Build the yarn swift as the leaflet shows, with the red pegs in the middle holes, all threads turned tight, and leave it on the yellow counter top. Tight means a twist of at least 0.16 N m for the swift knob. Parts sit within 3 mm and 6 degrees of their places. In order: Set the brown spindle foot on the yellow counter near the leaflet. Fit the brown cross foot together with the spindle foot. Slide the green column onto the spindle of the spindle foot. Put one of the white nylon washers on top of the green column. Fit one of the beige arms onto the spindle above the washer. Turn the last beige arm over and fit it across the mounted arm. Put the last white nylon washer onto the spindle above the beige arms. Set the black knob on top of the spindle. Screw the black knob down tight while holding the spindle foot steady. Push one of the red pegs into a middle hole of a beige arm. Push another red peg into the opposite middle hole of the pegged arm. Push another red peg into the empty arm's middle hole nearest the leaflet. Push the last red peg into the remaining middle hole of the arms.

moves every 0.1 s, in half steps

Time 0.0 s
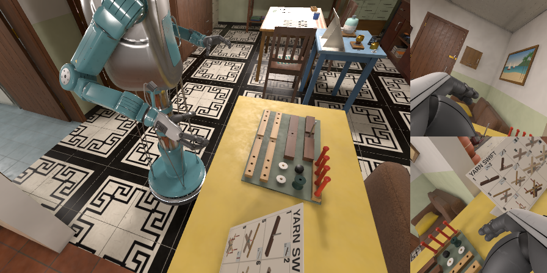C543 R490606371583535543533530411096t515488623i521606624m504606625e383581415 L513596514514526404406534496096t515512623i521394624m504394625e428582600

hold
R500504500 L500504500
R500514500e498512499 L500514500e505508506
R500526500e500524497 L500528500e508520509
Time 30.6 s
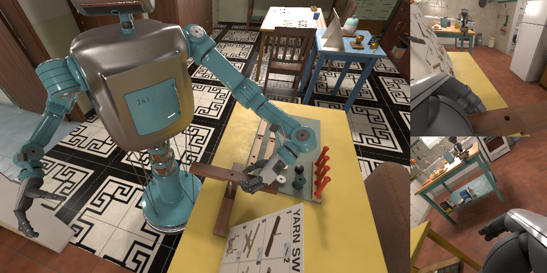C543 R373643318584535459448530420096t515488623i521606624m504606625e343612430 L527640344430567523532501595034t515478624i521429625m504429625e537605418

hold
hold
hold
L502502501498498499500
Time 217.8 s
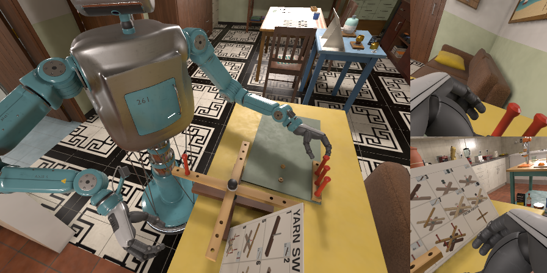C543 R464635298577564506508500400039t515520624i521574625m504574625e355587323 L603648372499541409400500501034t515478625i521429626m504429626e527630468

L499516464t500494500
L499518462499500502500t500495499i500503499m500502499
L500516467t500499500i500501500
L499510474
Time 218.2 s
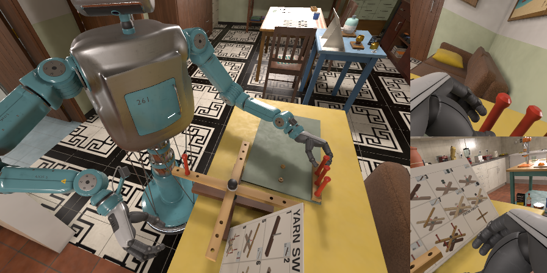C543 R464635298577564506508500400039t515520624i521574625m504574625e355587323 L603652365498540408400499502025t515473624i521433625m504433625e527631461

Lt500501500
L501502496
hold
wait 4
L500500503
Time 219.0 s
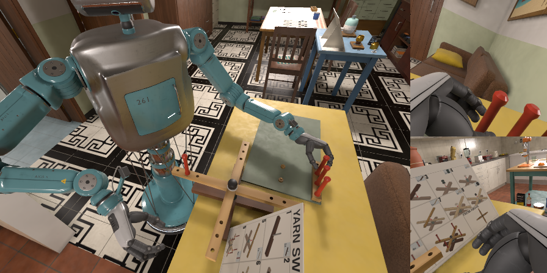C543 R464635298577564506508500400039t515520624i521574625m504574625e355587323 L603652364498540408400499501026t515474624i521433626m504433625e527631459

hold
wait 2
L498500499498500499500t500495500i500506500m500504500
L498498499496500499500
Lt500495500i500506500m500504500
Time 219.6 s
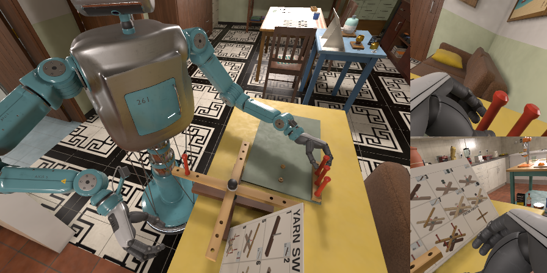C543 R464635298577564506508500400039t515520624i521574625m504574625e355587323 L603652364499539408400500501019t515471624i521437626m504435625e527631459

L500498500500500500500t500496500i500506499m500504500
L500500500503500500500t500496500i500506500m500504500
Lt500496500i500506500m500504500
L500500500503500500500t500501500i501500500m500504500
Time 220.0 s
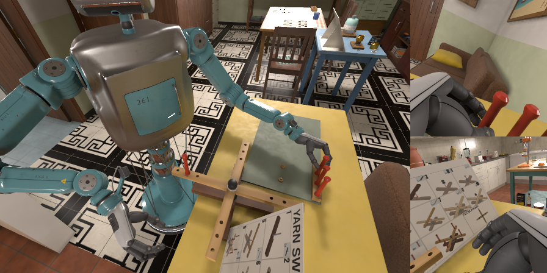C543 R464635298577564506508500400039t515520624i521574625m504574625e355587323 L603652364499540408400500501011t515467625i521442626m504440625e527631459

L500498500i500499499m500504500
L500492500m500505500
L500484500t500494499i500505499m500500499
L500476500t501487497i500509498m500501499
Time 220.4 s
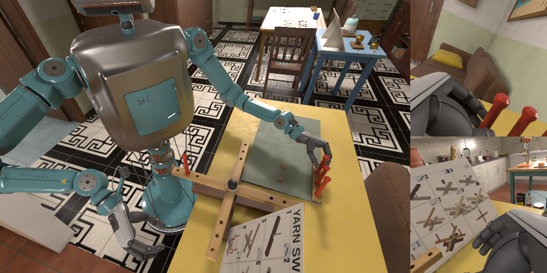C543 R464635298577564506508500400039t515520624i521574625m504574625e355587323 L603650364499541409400500501011t515469625i521442625m504443626e527631459

L500468500t502482495i499512497m500502498
L500464500t502483494i499511496m500504498
L496464499i499512496m500505498
L479458494t502484495
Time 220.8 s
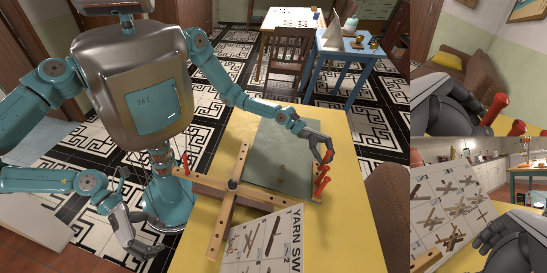C543 R464635298577564506508500400039t515520624i521574625m504574625e355587323 L602643364499541409400500501008t515466624i521443626m504442625e527631459

L457452490502500501500i499512495
L432450484
L417452478e451526486
L411460466503500500500e448524473
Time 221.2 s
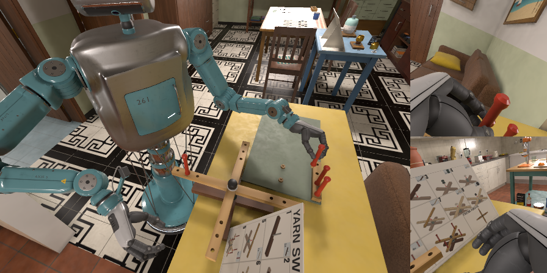C543 R464635298577564506508500400039t515520624i521574625m504574625e355587323 L589633361499541409400500501008t515467624i522444625m504442625e518636457

L409470454e449520464
L410480443e464512468
L414490435502500501500e485504476
L418496429503502500500e501496476
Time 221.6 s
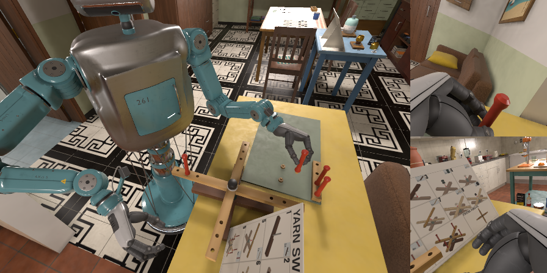C543 R464635298577564506508500400039t515520624i521574625m504574625e355587323 L570628350499543410400499501008t515467624i522444625m504442625e511639450

L426500422503502500500e512490467
L443500412e525480454
L462504411503500500500e535474446
L481514436e533476462
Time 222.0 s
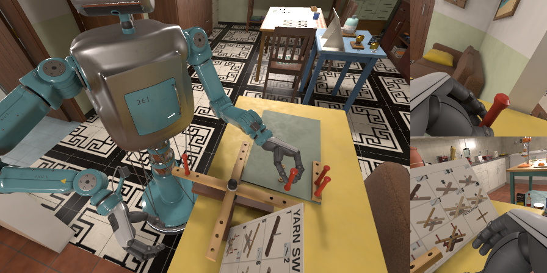C543 R464635298577564506508500400039t515520624i521574625m504574625e355587323 L558628332499545411400500501008t515467624i522444625m504442625e515635441

L495524466502502501500e524486485
L501518488e514492498
Le506498502
L498500499500500500500
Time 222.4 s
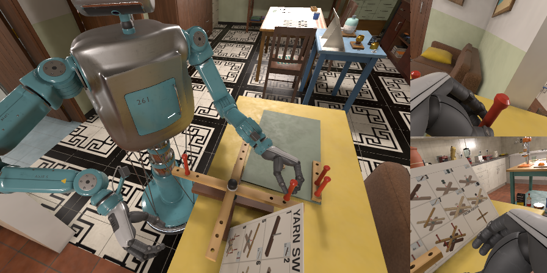C543 R464635298577564506508500400039t515520624i521574625m504574625e355587323 L557632328498545411400499502008t515467624i522444625m504442625e518633439

Lt504483495
hold
L500500503498500503500
L500502503491500508500
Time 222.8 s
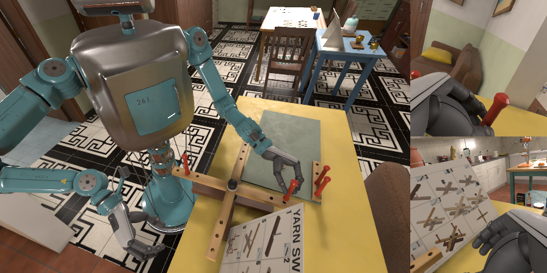C543 R464635298577564506508500400039t515520624i521574625m504574625e355587323 L557632328498545411400499502008t515466625i522444626m504442625e518633439

L500504503488500509500
hold
hold
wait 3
L501500498
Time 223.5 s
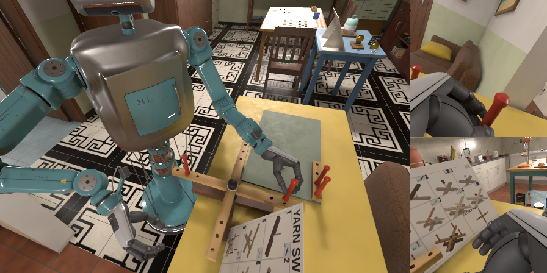C543 R464635298577564506508500400039t515520624i521574625m504574625e355587323 L557632328496540409400495502008t515466625i522444626m504442625e517634440

hold
hold
hold
L497502500498500499500
L497504500498500496500
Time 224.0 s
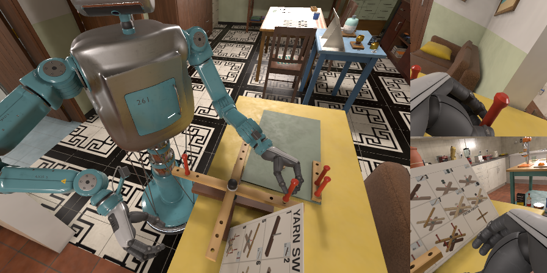C543 R464635298577564506508500400039t515520624i521574625m504574625e355587323 L557632328496540408400495502008t516466625i522444626m504442625e517634440

L499506502
hold
L502506501
L500506500
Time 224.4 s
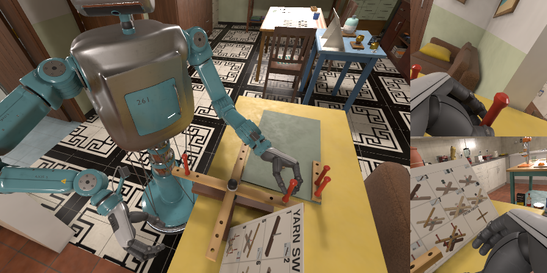C543 R464635298577564506508500400039t515520624i521574625m504574625e355587323 L557633328497540408400497502008t516466625i522444626m504442625e516634440

L500508500
L500508500502500501500t502484494i498513495
L500508500
L501506498
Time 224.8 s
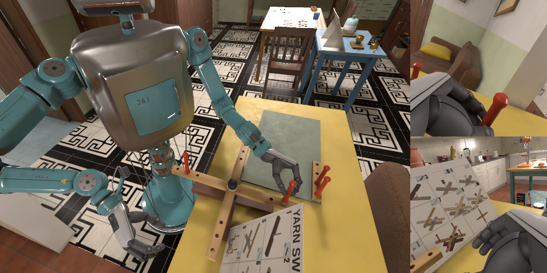C543 R464635298577564506508500400039t515520624i521574625m504574625e355587323 L557635328497540408400496502008t515466624i520444625m504442625e516635440

hold
Lt503486496i500511496m500503499
Lt503488497i500510497m500502499
hold
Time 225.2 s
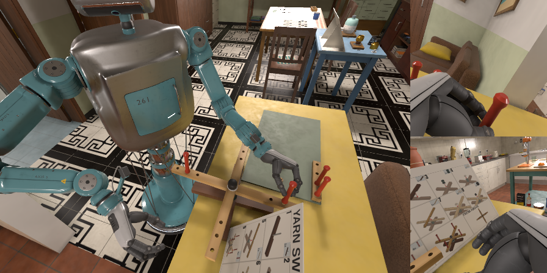C543 R464635298577564506508500400039t515520624i521574625m504574625e355587323 L557635328497540408400496502009t515467625i520444626m504442625e515635440

hold
L503500500502500504500
L504500498505500506500
L504502498
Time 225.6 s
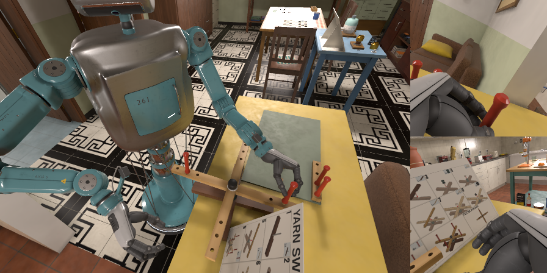C543 R464635298577564506508500400039t515520624i521574625m504574625e355587323 L558635328496542409400493502009t515467625i520444626m504442625e516634440

L502504497503500502500
L501504498500500503500
L500504500500500503500
L502506501
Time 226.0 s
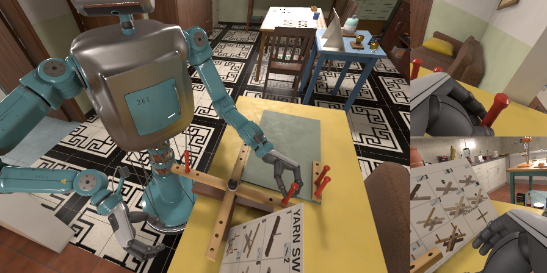C543 R464635298577564506508500400039t515520624i521574625m504574625e355587323 L558636328495543410400492502009t515467625i520444626m504442625e517634439

L501506498502500501500
L501504498
L500504500
hold
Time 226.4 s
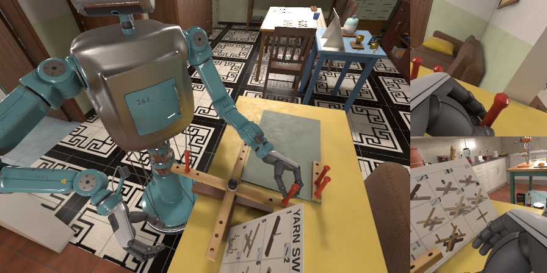C543 R464635298577564506508500400039t515520624i521574625m504574625e355587323 L558637327495543410400491502009t515467625i520444626m504442625e517634439

hold
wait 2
L500504500
L500506500t501486496i500511495e503498502
L498508499t501485495i500512495e503498502
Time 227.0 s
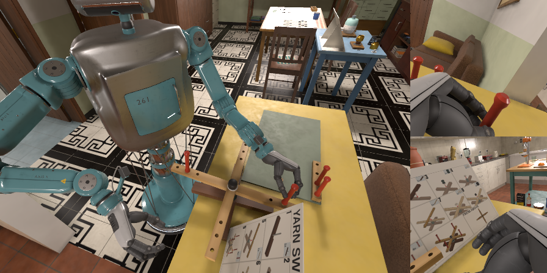C543 R464635298577564506508500400039t515520624i521574625m504574625e355587323 L558637327495543410400491502009t515467625i521444626m504443625e517634439

Lt501483494i499513494m501503499
hold
hold
L502504501498500503500t502484495m500503499
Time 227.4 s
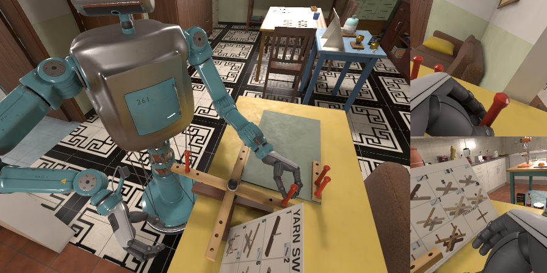C543 R464635298577564506508500400039t515520624i521574625m504574625e355587323 L558638327495543410400491502008t515466624i520444625m505442625e517633439

L503508502496500505500
hold
hold
hold
L498498496502500497500
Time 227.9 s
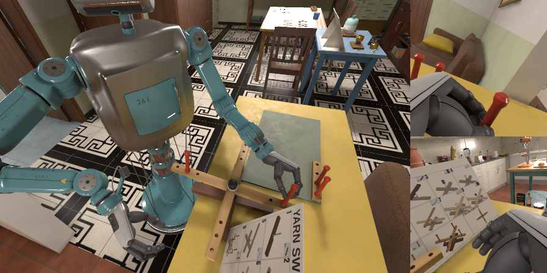C543 R464635298577564506508500400039t515520624i521574625m504574625e355587323 L558638328494541409401489502008t515467624i520444625m504443625e517634440

L496492495504500495500
L492486497500500490500
L492482501497498488500t501486496i500512496m500502500
L495488504t501489497i500510497m500501500
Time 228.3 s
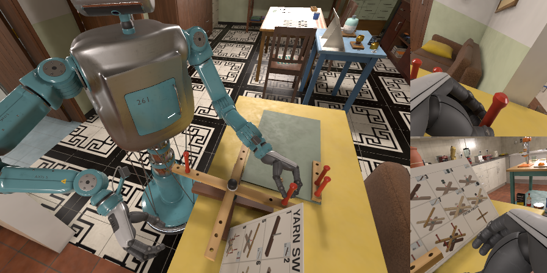C543 R464635298577564506508500400039t515520624i521574625m504574625e355587323 L557636327497542409400496501008t515467625i520444625m504442625e516634440

L499494504498496496500
L502498507498496499500i499510496e502502504
L503500510500494500500e507500508
L504500508500494500500e508498506
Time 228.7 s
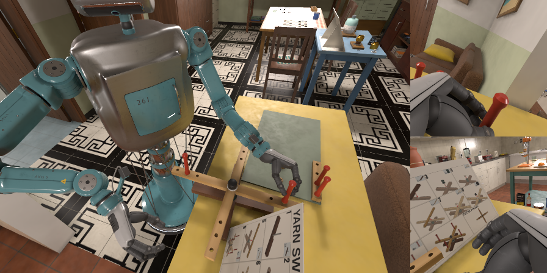C543 R464635298577564506508500400039t515520624i521574625m504574625e355587323 L557635329500541409400497498009t515467625i521444626m504442625e516635441

L502500504500496500500e508496503
Le506498502
hold
hold
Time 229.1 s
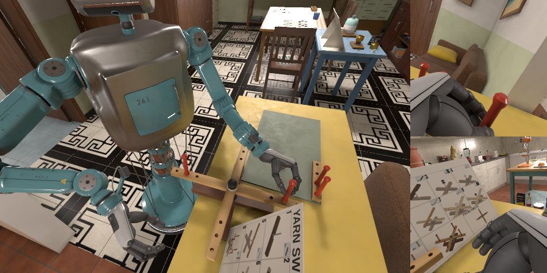C543 R464635298577564506508500400039t515520624i521574625m504574625e355587323 L557635329502541409400497496009t515467625i521444626m504442625e517634441

hold
Lt501494498i500505498
Lt501500500i500500501m500501500
L500498500t500501500i500499500m500499500
L500494500t500501500i500499500m500498500
L500476500t500502500i500498499m500497500
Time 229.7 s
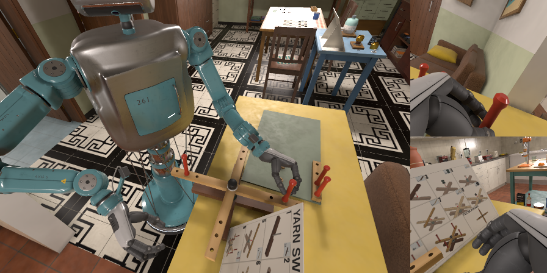C543 R464635298577564506508500400039t515520624i521574625m504574625e355587323 L557635329502541409400497496012t515469625i521443626m504441625e517634441

L500454500t500502500i500497500m500496500
L500436500t500507500i500490500m500492500
L499428502t500511500i500485500m500487500e522482484
L488434499t500509500e518484483
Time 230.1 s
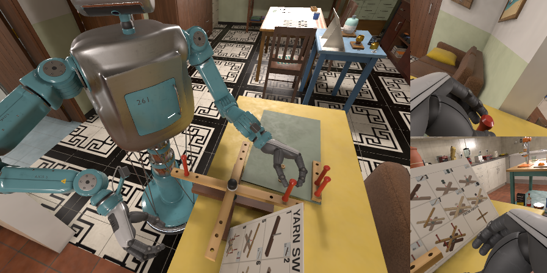C543 R464635298577564506508500400039t515520624i521574625m504574625e355587323 L557623330502541409400497496027t515475625i521433626m504433625e520632438

L477448498
L469470494
L469490494
L480500497
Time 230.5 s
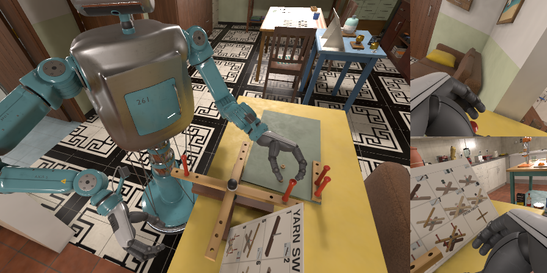C543 R464635298577564506508500400039t515520624i521574625m504574625e355587323 L552615329502541409400497496039t515481625i521426626m504426625e519631435

hold
hold
hold
L500508497
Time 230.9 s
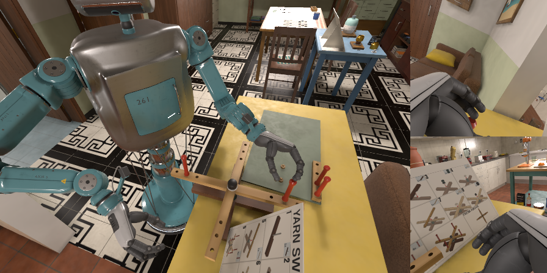C543 R464635298577564506508500400039t515520624i521574625m504574625e355587323 L551616329502541409400497496039t515481625i521426626m504426625e519631435

L501514496498498499500
L506520495
L512522494500500500500
L511518496
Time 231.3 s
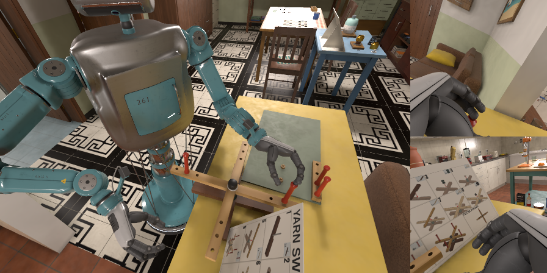C543 R464635298577564506508500400039t515520624i521574625m504574625e355587323 L552620327503541409400497496039t515481625i521426626m504426625e518632435

L507512498
L503512500
L500516500m499499500
L499518502
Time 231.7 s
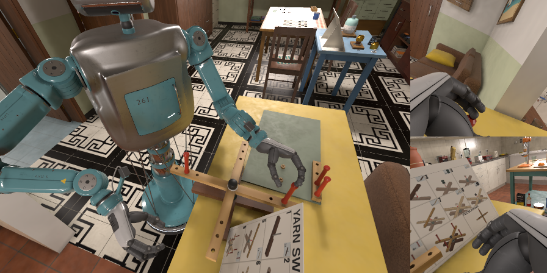C543 R464635298577564506508500400039t515520624i521574625m504574625e355587323 L553621327503540408400498496040t515481625i521426626m505426625e517632436

L499520502
L500520500m498500500
L498520499e501502506
L497518500
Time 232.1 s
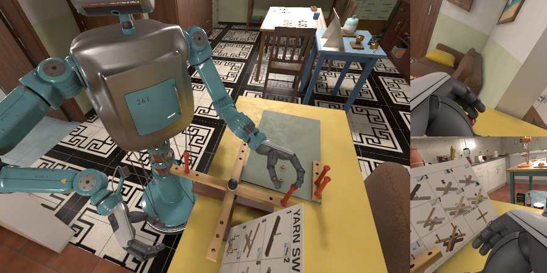C543 R464635298577564506508500400039t515520624i521574625m504574625e355587323 L553623327503540408400498496040t515481625i521426626m505426625e517633437

L499514502
L500506500
L500494500
L496488502m498501501
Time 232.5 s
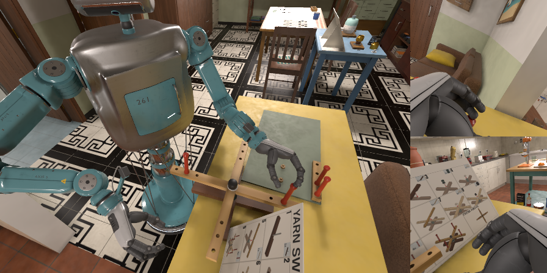C543 R464635298577564506508500400039t515520624i521574625m504574625e355587323 L553622328503541409400498496040t515481625i521426626m504426625e517632437

L490482503
L490476503
L490474503
L494484501m501500500
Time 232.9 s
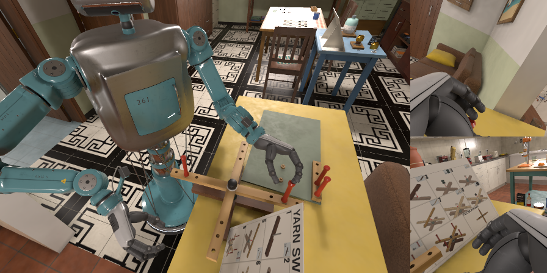C543 R464635298577564506508500400039t515520624i521574625m504574625e355587323 L551617328503541409400497496039t515481625i521426626m503427626e517632435

L497494500
hold
hold
L505482504
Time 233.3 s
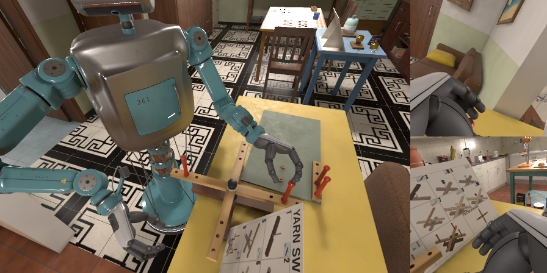C543 R464635298577564506508500400039t515520624i521574625m504574625e355587323 L551617328503541409400497496039t515481625i521426626m504427626e517632435

L514464511e523488500
L540458527500502500500e541484516
L565462546e551482536
L581472558501502498500e554482551
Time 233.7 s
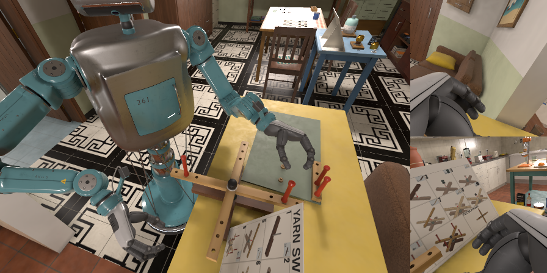C543 R464635298577564506508500400039t515520624i521574625m504574625e355587323 L561608335502541409400497497039t515481625i521426626m504427626e525629438

L586482562500504497500e552482561
L586494562e547482568
L585502564
L582522561501502498500
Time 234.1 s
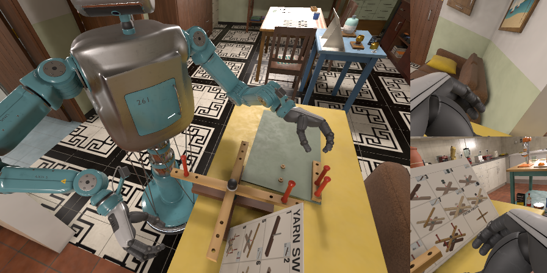C543 R464635298577564506508500400039t515520624i521574625m504574625e355587323 L579608348501541409400499499039t515481625i521426626m504427626e535625451

L576542555501504498500
L564568545
L550584537e492502547
L537596528498500499500e486508535
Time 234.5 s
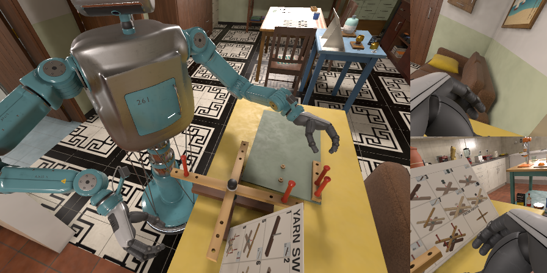C543 R464635298577564506508500400039t515520624i521574625m504574625e355587323 L591622358499541409400499501039t515481625i521426626m504427626e536624463

L530600523
L527602520
L524594518501500498500
L519574514
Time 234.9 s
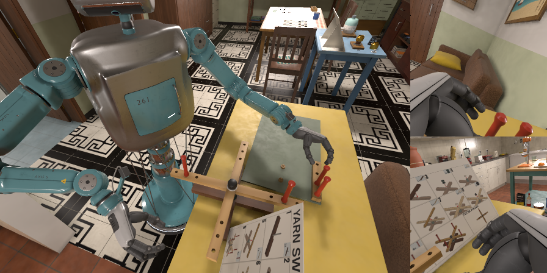C543 R464635298577564506508500400039t515520624i521574625m504574625e355587323 L597643362499541409400500501039t515481625i521426626m504427626e533626466

L513548510
L506524505
hold
hold
hold
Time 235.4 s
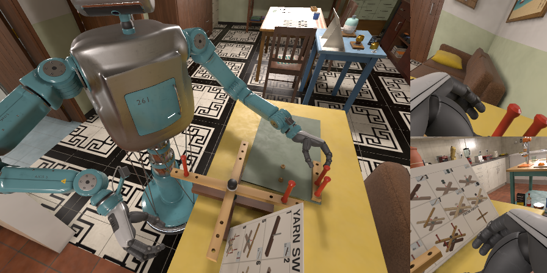C543 R464635298577564506508500400039t515520624i521574625m504574625e355587323 L598648363499541409400500501039t515481625i521426626m504427626e532627466

L500506490t500493500i500506500m500506500
L500512477499502502500
L498516466t500497500i500503500m500502500
L499516462t501494499i500504499m500502499
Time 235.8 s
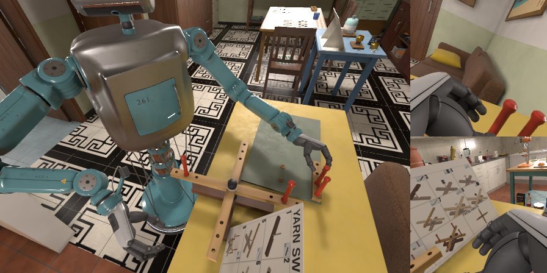C543 R464635298577564506508500400039t515520624i521574625m504574625e355587323 L598650358498540409400500502029t515475625i521431626m504431626e532627462

L498514466t500499500i500501500
L499510474
L500506487t500501500
hold
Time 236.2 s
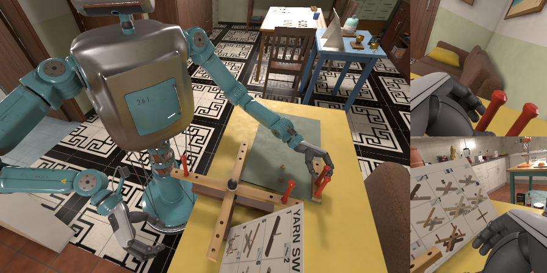C543 R464635298577564506508500400039t515520624i521574625m504574625e355587323 L598652353498540409400500502026t515474625i521432626m504433625e532628456

hold
hold
L502500501499500502500t500494500i500506500m500504501
L503500502497500500500
Li500506500m500505500
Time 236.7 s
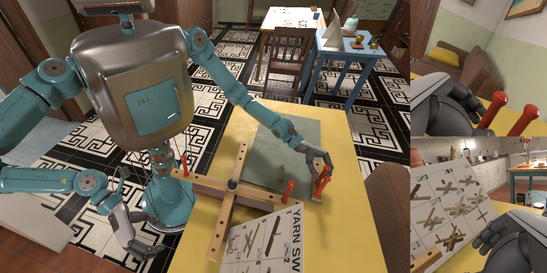C543 R464635298577564506508500400039t515520624i521574625m504574625e355587323 L598652353498539408400499502018t515469625i521437626m504436626e532627456

Lt500495500i500506500m500506500
Lt500495500i500506500m500506500
L500500500503498500500t500495500i500507500m500506500
Lt500498499i500503499m500501499
